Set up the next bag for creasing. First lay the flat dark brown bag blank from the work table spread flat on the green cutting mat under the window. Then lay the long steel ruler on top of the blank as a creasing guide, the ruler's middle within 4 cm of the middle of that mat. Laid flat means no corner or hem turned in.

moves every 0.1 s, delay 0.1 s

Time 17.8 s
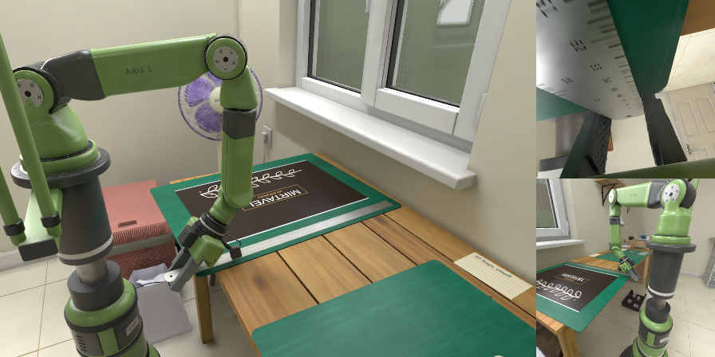C527 R446636393442574468548500412030

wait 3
R500498500
R500488500499500502500
R500478500498500503500
R501472500498500504500
R501473500499500503500
R500482500499500502500
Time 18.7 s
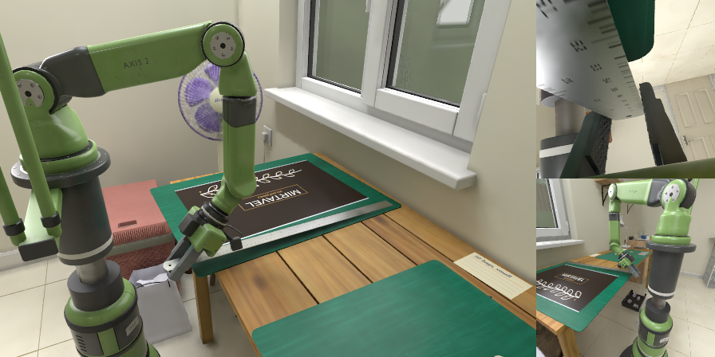C527 R446627393438571466548500412030

R500493500
hold
hold
R496500510
R491500521
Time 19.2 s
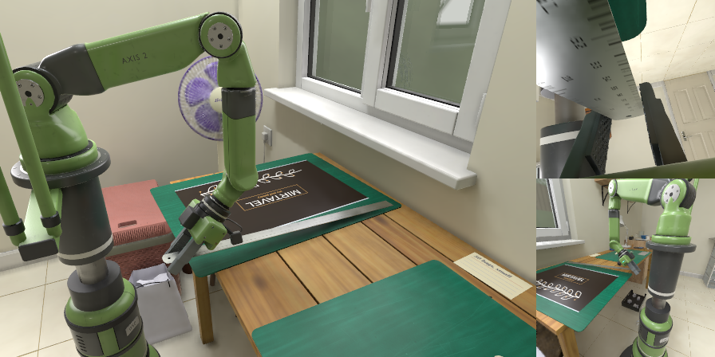C527 R446624393437570465548500412030

R486500534
R482500543
R480500548
R479500549
R479500549
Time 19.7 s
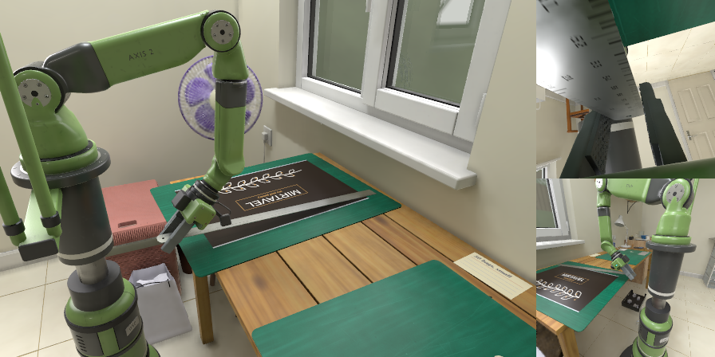C527 R437624412438570465548499412030

R479500549
R480504546502500500500
R482509542502500499500
R488515530502500498500
R493520519502500498500
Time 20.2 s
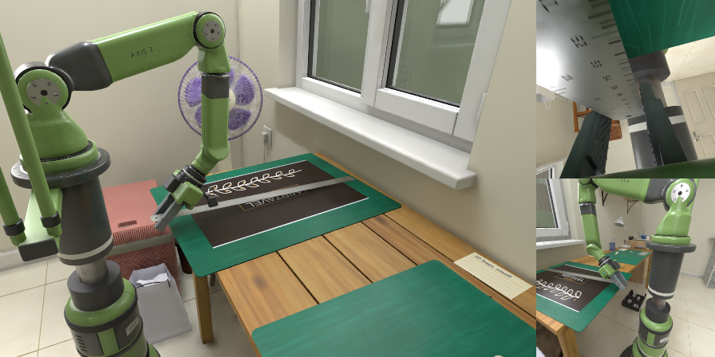C527 R427626434439571465548499413030

R497523509502500498500
R499522503502500498500
R500514501
hold
hold
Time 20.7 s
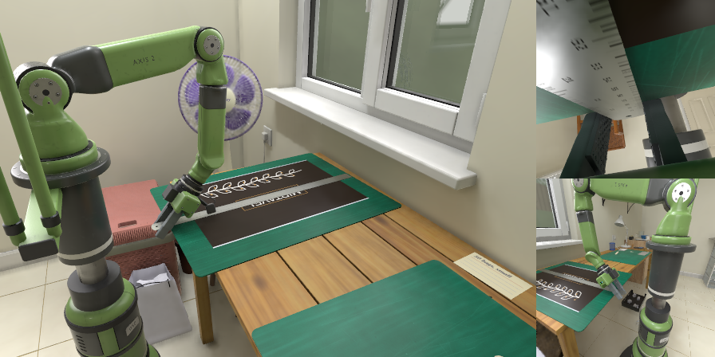C527 R426635438441574468548500412030

R500501500500500500518
hold
hold
hold
R501499501
R505491502
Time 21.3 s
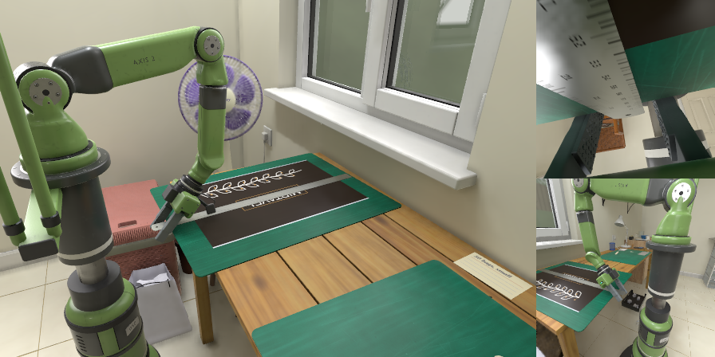C527 R426635438441574468548501412049

R509480504499500500511
R513469505
R516463507500500500540
R520458509
R523457510500500500534
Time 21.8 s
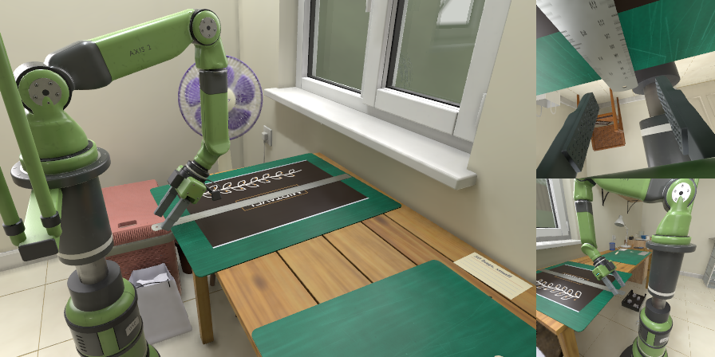C527 R431625440441574468548500412070

R521463509
R516471506
R508484503
R503494501
hold
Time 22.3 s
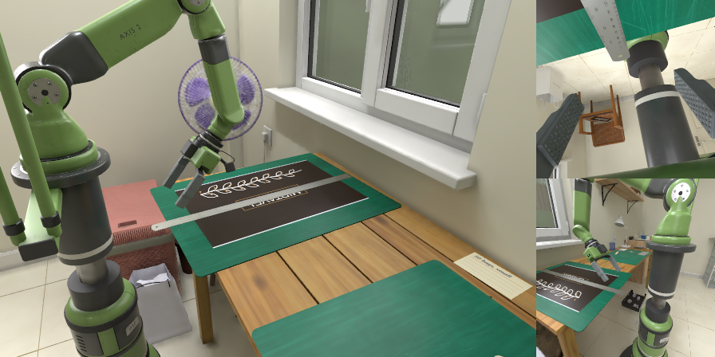C527 R440608444442575468548500412104

hold
hold
hold
hold
hold
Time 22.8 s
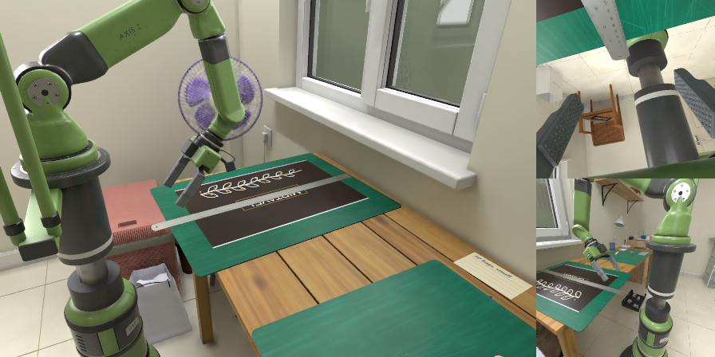C527 R440608444441574468548500412104

hold
hold
hold
hold
hold
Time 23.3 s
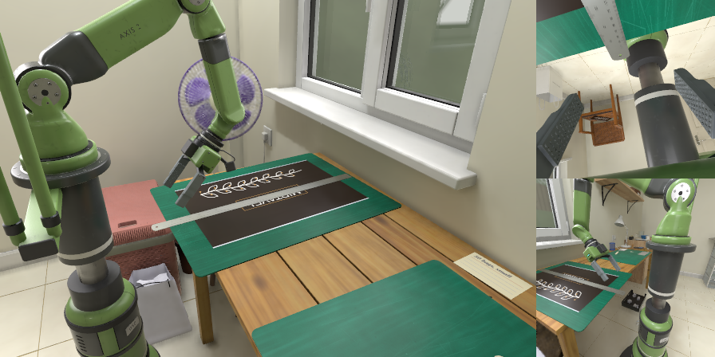C527 R440608444441574468548500412104

done
